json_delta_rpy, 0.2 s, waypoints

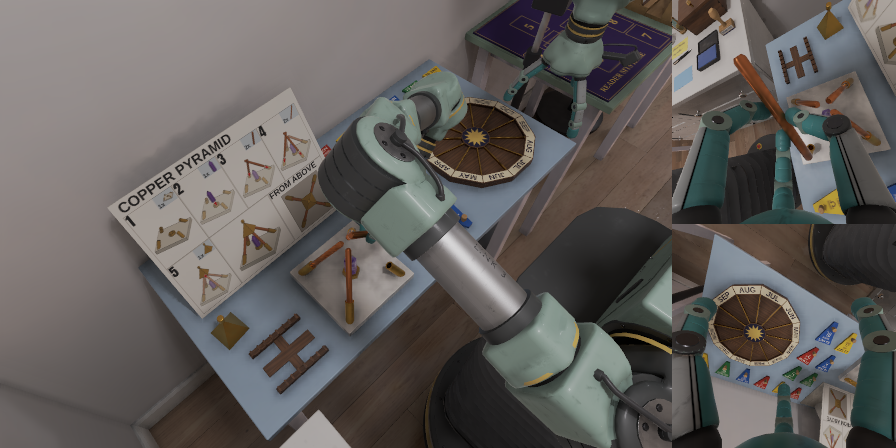R 402 -275 246, 0 0 -100, 0 100 0, 142, tips 0 -82 147, 71 41 147, -71 41 147. L 449 174 221, -12 73 -68, 99 14 -2, 22, tips 0 10 146, 20 -12 146, -20 -13 147. Base. Camera 164 454 876, 43 -32 -84, -67 -74 -7

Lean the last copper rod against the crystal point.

{"right": {"position": {"x": -0.1, "y": 0.0, "z": 0.0}}, "left": {"position": {"x": 3.2, "y": -13.8, "z": -25.3}, "rotation": {"roll": 3.8, "pitch": 6.0, "yaw": -10.3}, "grip": 0.05, "thumb": {"thumb_x": 0.0, "thumb_y": -11.6, "thumb_z": -6.4}, "index": {"index_x": -1.3, "index_y": 8.6, "index_z": -2.2}, "middle": {"middle_x": 2.8, "middle_y": 9.4, "middle_z": -2.5}}, "base": {"forward": 0.1, "left": 0.2, "turn_left": 0.0}}
